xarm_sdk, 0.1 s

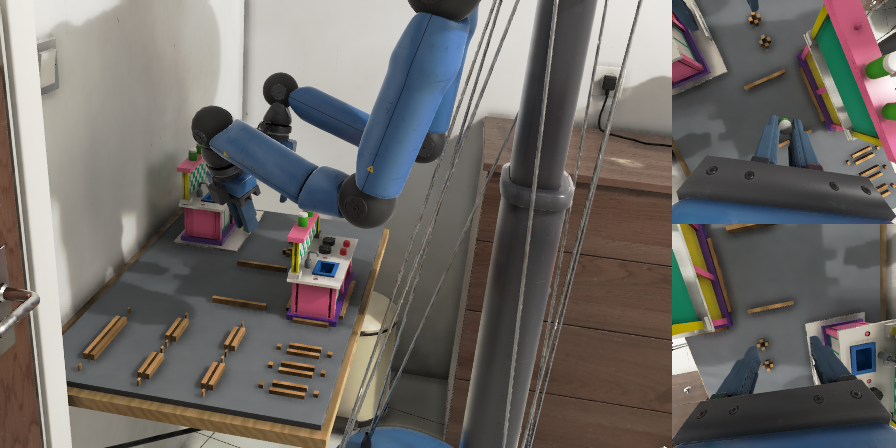R 425 -150 922, 6 18 -98, 100 -1 6, 70. L 417 26 927, -21 -31 -93, -83 56 0, 18. Base. Camera 36 1354 1536, 14 -91 -40, -98 -18 7
right.set_servo_cartesian([425.3, -150.2, 922.5, 176.3, -10.2, 90.1])
right.set_gripper_position(636)
left.set_servo_cartesian([417.4, 25.6, 927.3, -179.9, -21.7, -124.3])
left.set_gripper_position(167)
base.move(0.0, 0.0, 0.0)

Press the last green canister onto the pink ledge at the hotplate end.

right.set_servo_cartesian([425.0, -150.1, 922.7, 176.2, -10.3, 90.1])
left.set_servo_cartesian([391.1, 5.9, 945.1, -179.9, -22.0, -115.0])
left.set_gripper_position(3)
base.move(-0.1, 0.0, 0.0)
